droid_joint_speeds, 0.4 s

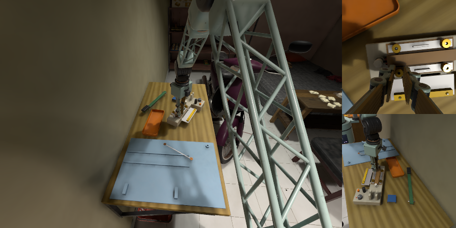R joints -15 45 97 0 38 -36, 814 213 95, -1 0 -100, 78 -63 0, 19. Torso joints 145. Camera 63 217 760, 73 6 -68, 9 -100 0

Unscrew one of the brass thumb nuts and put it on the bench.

[0.00, 0.00, 0.00, 0.01, -0.01, -1.56, 0.94, 0.000]
